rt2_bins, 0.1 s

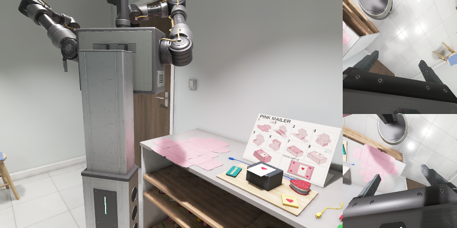R 312 63 545, 0 0 -100, 0 100 0, 110. L 385 506 505, 0 0 -100, 0 100 0, 110. Base. Camera -900 -424 542, 96 20 -22, 21 -98 2

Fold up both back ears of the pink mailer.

0 128 128 128 128 128 128 0 128 128 128 128 128 128 0 131 128 116
